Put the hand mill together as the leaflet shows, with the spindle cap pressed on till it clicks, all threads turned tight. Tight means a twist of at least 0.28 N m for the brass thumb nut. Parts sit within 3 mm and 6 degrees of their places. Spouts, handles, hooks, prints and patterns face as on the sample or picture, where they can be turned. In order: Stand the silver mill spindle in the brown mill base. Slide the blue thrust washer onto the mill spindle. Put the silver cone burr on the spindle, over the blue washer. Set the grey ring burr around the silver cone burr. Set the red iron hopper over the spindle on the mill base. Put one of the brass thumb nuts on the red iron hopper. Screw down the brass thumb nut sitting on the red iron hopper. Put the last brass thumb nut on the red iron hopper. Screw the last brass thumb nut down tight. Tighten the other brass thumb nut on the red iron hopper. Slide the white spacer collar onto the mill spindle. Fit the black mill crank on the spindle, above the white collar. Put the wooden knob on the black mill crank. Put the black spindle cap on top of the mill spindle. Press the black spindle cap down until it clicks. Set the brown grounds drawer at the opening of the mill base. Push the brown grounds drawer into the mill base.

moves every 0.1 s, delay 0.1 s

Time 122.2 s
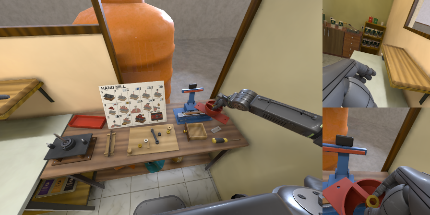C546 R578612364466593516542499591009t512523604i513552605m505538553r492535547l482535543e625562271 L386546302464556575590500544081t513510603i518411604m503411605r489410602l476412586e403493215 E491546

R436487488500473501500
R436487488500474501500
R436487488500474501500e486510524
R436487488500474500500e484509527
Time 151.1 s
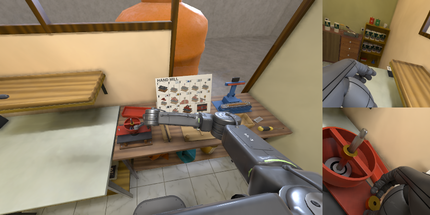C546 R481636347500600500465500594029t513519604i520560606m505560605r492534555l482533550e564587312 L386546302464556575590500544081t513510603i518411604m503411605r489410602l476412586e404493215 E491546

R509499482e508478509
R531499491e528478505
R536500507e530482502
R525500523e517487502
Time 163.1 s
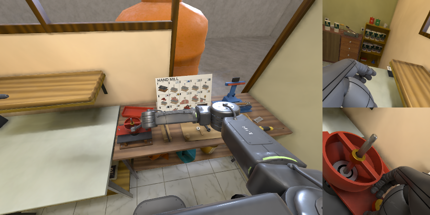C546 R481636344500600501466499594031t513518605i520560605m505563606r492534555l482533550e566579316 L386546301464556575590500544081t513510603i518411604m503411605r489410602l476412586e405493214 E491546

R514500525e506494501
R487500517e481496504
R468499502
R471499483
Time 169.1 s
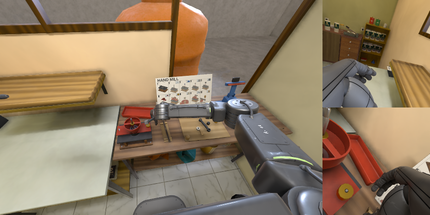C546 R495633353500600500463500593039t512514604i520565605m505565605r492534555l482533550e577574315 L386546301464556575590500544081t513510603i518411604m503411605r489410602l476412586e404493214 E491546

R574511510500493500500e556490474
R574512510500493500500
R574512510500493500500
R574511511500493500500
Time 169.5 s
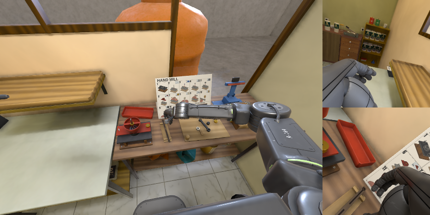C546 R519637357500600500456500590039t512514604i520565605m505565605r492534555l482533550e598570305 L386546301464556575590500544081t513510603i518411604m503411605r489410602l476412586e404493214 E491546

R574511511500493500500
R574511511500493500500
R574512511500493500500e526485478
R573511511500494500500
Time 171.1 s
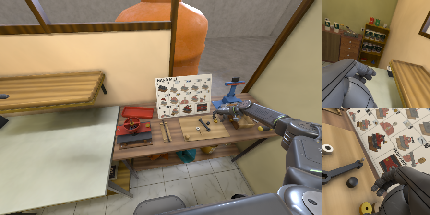C546 R605651371499600500432500574039t512514604i520565605m505565605r492534555l482533550e611575291 L386546302464556575590500544081t513510603i518411604m503411605r489410602l476412586e404493214 E491546

R511501500500499499500
hold
hold
hold
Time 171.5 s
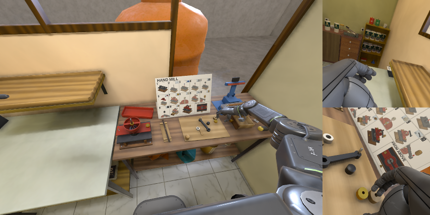C546 R611652372499600500431500572039t512514604i520565605m505565605r492534555l482533550e607578293 L386546302464556575590500544081t513510603i518411604m503411605r489410602l476412586e404493214 E491546

hold
hold
hold
R499498499
R498498499
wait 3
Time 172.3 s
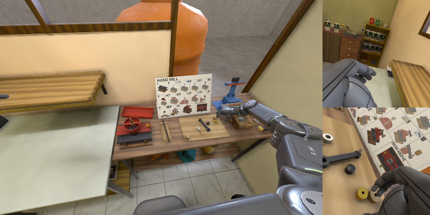C546 R611652372500600500431500572039t512514604i520565605m505565605r492534555l482533550e607578293 L386546302464556575590500544081t513510603i518411604m503411605r489410602l476412586e404493214 E491546

R496501500
R493503501500499500500
R486507502
R482511504501498500500
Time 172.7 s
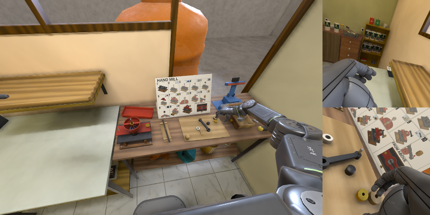C546 R609653372500600500431500572039t512514604i520565605m505565605r492534555l482533550e607578293 L386546302464556575590500544081t513510603i518411604m503411605r489410602l476412586e404493215 E491546

R482515504501498500500
R485518503
R490517501
R494514500
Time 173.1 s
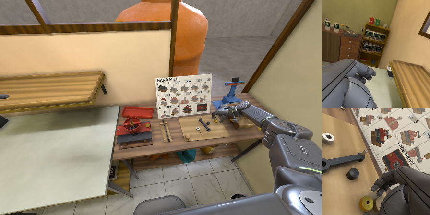C546 R604658373500600500429499571039t512514604i520565605m505565605r492534555l482533550e604581295 L386546302464556575590500544081t513510603i518411604m503411605r489410602l476412586e404493214 E491546

R498508499
hold
hold
hold
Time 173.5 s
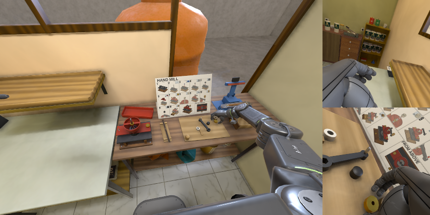C546 R604661374500600500429499571039t512514604i520565605m505565605r492534555l482533550e601583297 L386546302464556575590500544081t513510603i518411604m503411605r489410602l476412586e404493214 E491546

hold
Rt500506500i500495500m500495500
R499499499
Ri500495500m500495500
Rt500504500i500495500m500495500
Rt500504500i500495500m500495500
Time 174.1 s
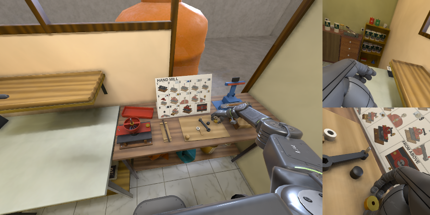C546 R604661374500600500429500571029t513519604i520561605m505560605r492534555l482533550e601583297 L386546302464556575590500544081t513510603i518411604m503411605r489410602l476412586e404493214 E491546

Rt500504500i500495500m500495500
Rt500504500i500494500m500495500
Rt500499500i500494500m501500500
Ri500496500m500501500
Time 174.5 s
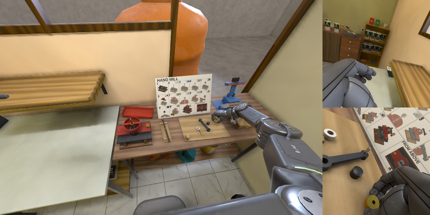C546 R604661374500600500429499571021t513522605i520555606m505555605r492534555l482533550e601583297 L386546302464556575590500544081t513510603i518411604m503411605r489410602l476412586e404493214 E491546

Rt500506499i500499499m500498499
Rt501512497i499498498m499495498r500500498l500500498
Rt501509498i500499499m500497499
Ri499497499m500496499r500500497
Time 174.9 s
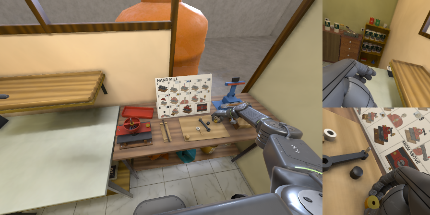C546 R604661374500600500429500571019t513522605i520553605m505555605r492534555l482533550e601583297 L386546302464556575590500544081t513510603i518411604m503411605r489410602l476412586e404493214 E491546

Rt500507499l501500498
Rt500508498i499495499m500495498r500500498
Rr500500498l501501498
Rr500500498l500500498
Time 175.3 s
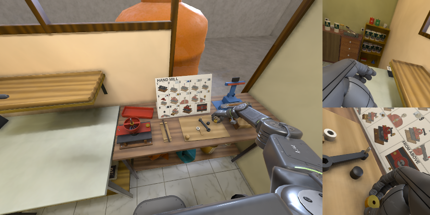C546 R604661374500600500429499571019t513523605i520553605m505555605r492534552l483533547e601583297 L386546302464556575590500544081t513510603i518411604m503411605r489410602l476412586e404493214 E491546

Rr500500498l500500498
hold
R499495499t500509498m500496499r500501498l500501499
R499488499e509489498
R499474499
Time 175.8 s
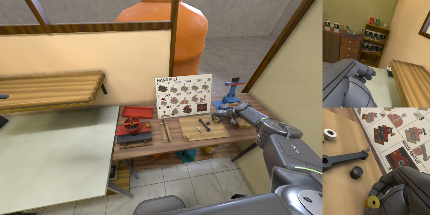C546 R604661374500600500429500571018t513523604i520553605m505555605r492534549l482533545e601583297 L386546302464556575590500544081t513510603i518411604m503411605r489410602l476412586e404493214 E491546

R498457498
R490444496t501509498r500501499l500501499
R478437493m499495498
R463442490t501511497m499494498
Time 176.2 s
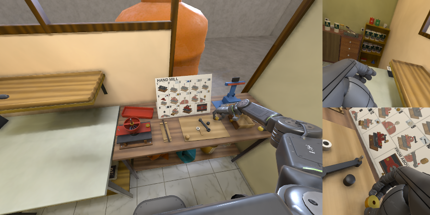C546 R603651374500600500429500571018t513523604i520553605m506555605r492535548l482534544e608575293 L386546301464556575590500544081t513510603i518411604m503411605r489410602l476412586e404493214 E491546

R448452488t501512497i499495499r499501499e520467485
R437464486m500493498
R429474485i499494498l500500499
R426480484
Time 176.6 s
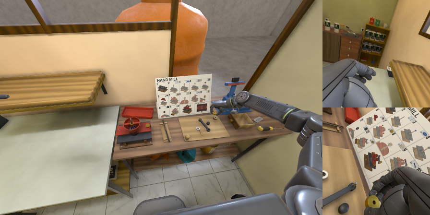C546 R590635371500600501430500571018t513523604i520553606m505555605r491536547l482535543e616564288 L386546302463556575590500544081t513510603i518411604m503411605r489410602l476412586e404493215 E491546

R425483483
R425483483
R425483483e488490518
R425484484
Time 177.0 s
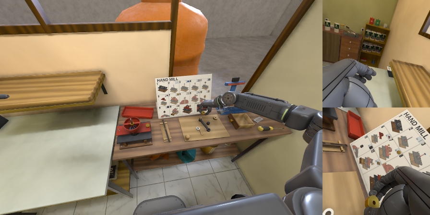C546 R567629366500600500429500571018t513523604i520553605m505554605r491536547l482535542e616561288 L386546302464556575590500544081t513510603i518411604m503411605r489410602l476412586e404493215 E491546

R425484484
R425484484500501501500
R425484484
R425484484
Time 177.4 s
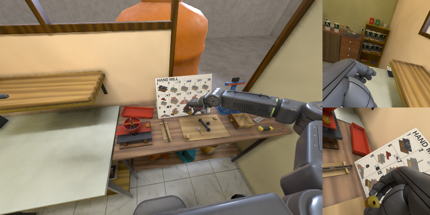C546 R544625362500600500429500571018t513523604i520553605m505554605r491536547l482535542e611558295 L386546302464556575590500544081t513510603i518411604m503411605r489410602l476412586e404493214 E491546

R426484484e464498532
R426484483
R426484484
R426484483
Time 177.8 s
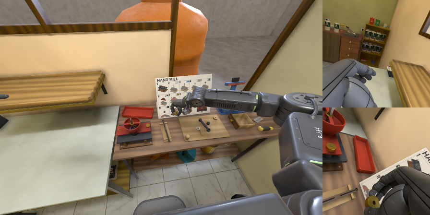C546 R519620357500600500430500571018t513523604i520553605m505554605r491536547l482535542e598558307 L386546302464556575590500544081t513510603i518411604m503411605r489410602l476412586e404493215 E491546

R426484484e447498530
R426484483e443496528
R426484484
R426484483
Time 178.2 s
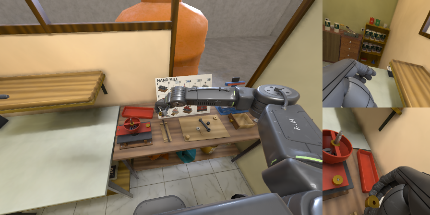C546 R499616353500600500430500571018t513523604i520553605m505554605r491536547l482535542e586557314 L386546301464556575590500544081t513510603i518411604m503411605r489410602l476412586e404493214 E491546

R426484484500501500500t499512497i500495499
R426484483
R426484483e432495508
R427488483e430496504 Le499500502
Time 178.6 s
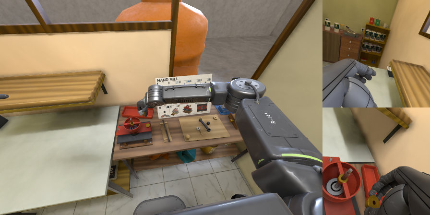C546 R476611348500600500430500572018t512523604i520552605m505554606r491536547l482535542e566557320 L386546301464556574590500544081t513510603i518411604m503411605r489410602l476412586e404493214 E491546

R427493484e430499498
R431508484501500501500e432509493
R437524486 Le501502500
R450541488e448537485
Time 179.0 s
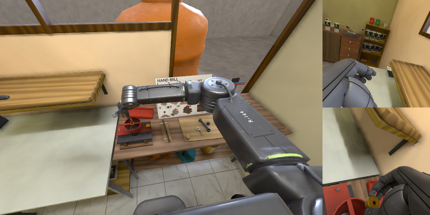C546 R453609343500600500431501572018t512523604i520552605m505554606r491536547l482535542e545557320 L386547301464556575590500544081t513510603i518411604m503411605r489410602l476412586e404493215 E491546

R466554492t502512497m500493497e463552483
R481554495e477554483
R492547497e487547485
R499533498e496536488
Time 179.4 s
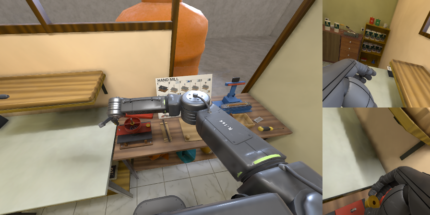C546 R440622341500600500431500572018t513523605i521552605m505554605r491536547l482535542e531569316 L386546301464556575590500544081t513510603i518411604m503411605r489410602l476412586e405492214 E491546

R502519499e498521493
hold
hold
hold
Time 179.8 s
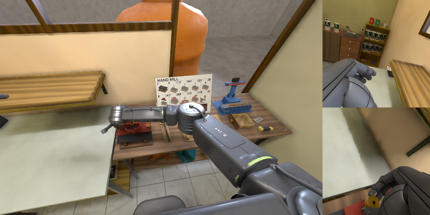C546 R439631340500600500431500572018t513523605i521552605m505554605r491536547l482535542e530577313 L386546301464556575590500544081t513510603i518411604m503411605r489410602l476412586e405492214 E491546

hold
hold
R501499499
R502499499
hold
hold
R502499499
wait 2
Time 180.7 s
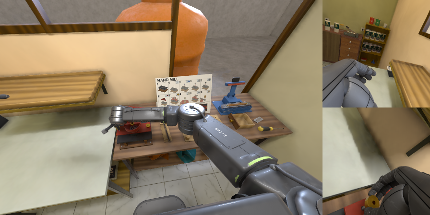C546 R439631340500600501431499572018t513523605i521552605m505554605r491536547l482535542e530578313 L386546301464556575590500544081t513510603i518411604m503411605r489410602l476412586e405492214 E491546

R502500499
R502502499502501500500
R502503499
R502504499
R502505499
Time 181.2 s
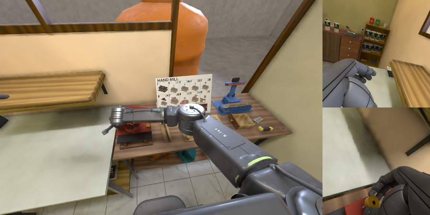C546 R439632340500600502431498573018t513523605i521552605m505554605r491536547l482535542e530578313 L386546301464556575590500544081t513510603i518411604m503411605r489410602l476412586e405492214 E491546

R501505499
R501505499
R501505499
R501505499
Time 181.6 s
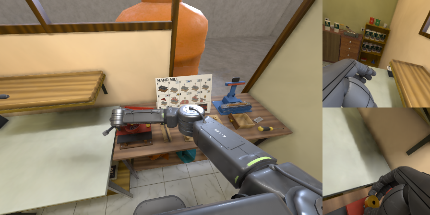C546 R439634340500600502431498573018t513523605i521552605m505554605r491536547l482535542e530579312 L386546301464556575590500544081t513510603i518411604m503411605r489410602l476412586e405492214 E491546

R501505499
R501504499
hold
hold
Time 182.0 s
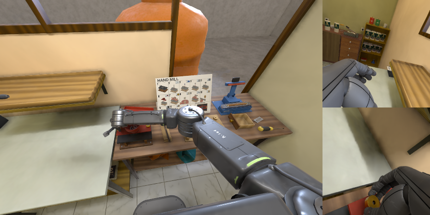C546 R439635340500600502431498573017t513523605i521552605m505554605r491536547l482535542e530580312 L386546301464556575590500544081t513510603i518411604m503411605r489410602l476412586e405493215 E491546

hold
R501499499
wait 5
Rt500507498i499497499m500496498
Rt500501500i500499500m500499500
Rt500499500i500501500m500501500
Rt500498500i500502500m500502500
R502500499t500498500i500502500m500502500
Rt500497500i500503500m500503500
Rt500497500i500506500m500504500r500500501l500500501
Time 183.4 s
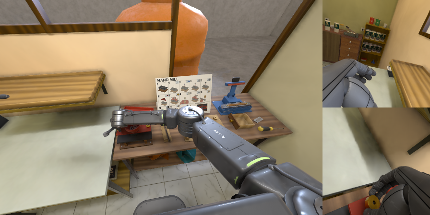C546 R439635340500600502431498573023t513520605i521555606m505557605r491536547l482535542e530580312 L386546301464556575590500544081t513510603i518411604m503411605r489410602l476412586e405492215 E491546

Rr500498505l500498504
Rt500499500r500499503l500499503
Ri499501500r500498505l501499505
Rr500499504
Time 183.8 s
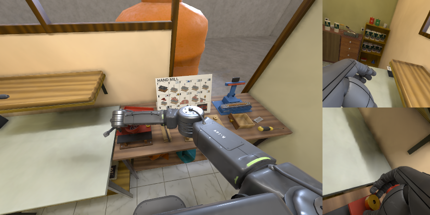C546 R439636340500600502431498573029t513518605i521560606m505560605r491535551l481533546e530580312 L386546301464556575590500544081t513510603i518411604m503411605r489410602l476412586e405492214 E491546

Rl501499503
R501499500501500498500l500500501
R500499499502499493500r500500501l500500501
R500499499503499489500r500500501l500500501
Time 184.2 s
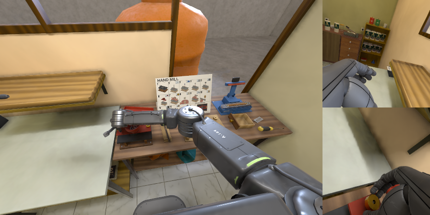C546 R439636340501600503431499573030t513518605i520560606m505560605r491534554l482533549e530580312 L386546301464556575590500544081t513510603i518411604m503411605r489410602l476412586e405492214 E491546

R499499498504499486500e476497492
R494500498504500486500
R484500495
R483499490
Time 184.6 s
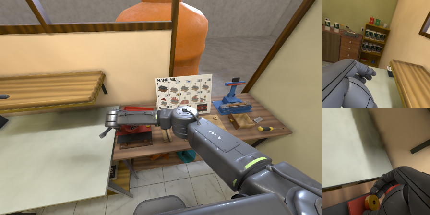C546 R439636340514599506431506572030t513518605i520560606m505560605r491534555l482533550e524579310 L386546301464556575590500544081t513510603i518411604m503411605r489410602l476412586e405492214 E491546

R495499482
R513499485
R530499502
R530499520
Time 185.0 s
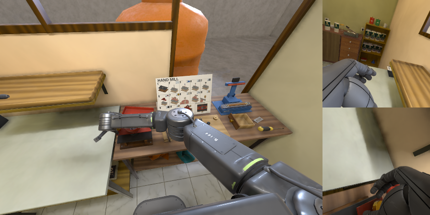C546 R439636337517598507431507572031t513518605i520560606m506562606r491534555l482533550e523579309 L386546302464556575590500544081t513510603i518411604m503411605r489410602l476412586e405492215 E491546

R514500530500500500500
R493500522m499494499
R475500501m500498500
R473499480
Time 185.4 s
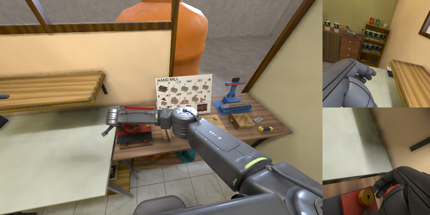C546 R440636343517598507431507572030t513518605i520560606m505560605r491534555l482533550e524579310 L386546301464556575590500544081t513510603i518411604m503411605r489410602l476412586e404492214 E491546

R488499468
R509498475t504506500
R528499498
R530500519t500501500
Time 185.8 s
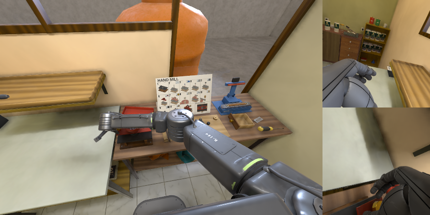C546 R438636337517598507431507572030t513518605i520560606m506560606r491534555l482533550e521580308 L386546302464556575590500544081t513510603i518411604m503411605r489410602l476412586e405493215 E491546

R515500530
R494501522
R475499501e468493486
R473499480
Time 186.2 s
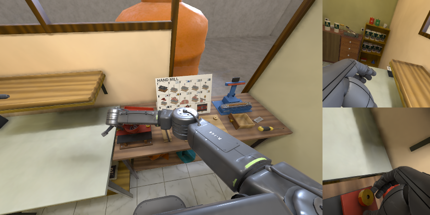C546 R440636343517598507431507572029t513518605i520560606m506560606r491534555l482533550e524580309 L386546301464556575590500544081t513510603i518411604m503411605r489410602l476412586e404492214 E491546

R488499468
R509499475t504506500
R528499498
R530499519t501501500
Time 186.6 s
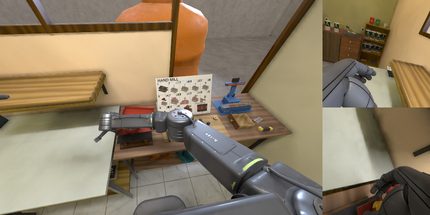C546 R438636337517598507431507572029t512518605i520560606m506560606r491534555l482533550e521580308 L386547302464556575590500544081t513510603i518411604m503411605r489410602l476412586e405493215 E491546

R515500530
R494500522m499494498
R476500501m499499499
R473499480e472497487
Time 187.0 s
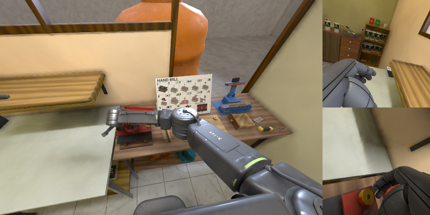C546 R440636343517598507431507572029t513518605i520560606m506560605r491534555l482533550e524580309 L386546301464556575590500544081t513510603i518411604m503411605r489410602l476412586e404492214 E491546

R488499468
R509499476t504506499
R528499498
R530499519t500501500
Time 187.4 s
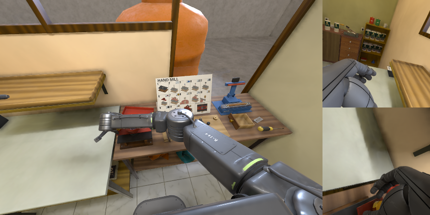C546 R438636337517598507431507572029t513518605i520560606m505560605r491534555l482533550e521579308 L386547302464556575590500544081t513510603i518411604m503411605r489410602l476412586e405493215 E491546

R514499530m500498500
R499500528m500494499
R493500518m500498500
hold
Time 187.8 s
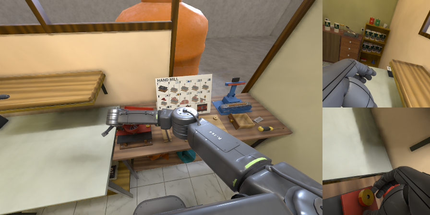C546 R441636344517598507431507572029t513519605i520560606m505560605r491534555l482533550e524579310 L386546301464556575590500544081t513510603i518411604m503411605r489410602l476412586e404492214 E491546

hold
hold
hold
hold
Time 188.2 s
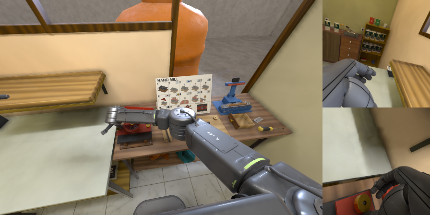C546 R440636346517598507431507572029t512518605i520560606m505560605r491534555l482533550e522579309 L386546302464556575590500544081t513510603i518411604m503411605r489410602l476412586e405493215 E491546

R488499488
R479498476
R486498467e489500495
R501498466500499500500t507503500
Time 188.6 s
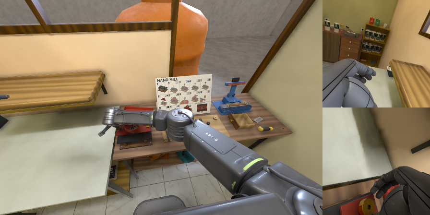C546 R437636342517598507431507572034t505513605i520560606m505560605r491534555l482533550e519579307 L386546301464556574590500544081t513510603i518411604m503411605r489410602l476412586e404492214 E491546

R521498486t508507499
R532500510t502503500
R521499527t500501500
R502500529
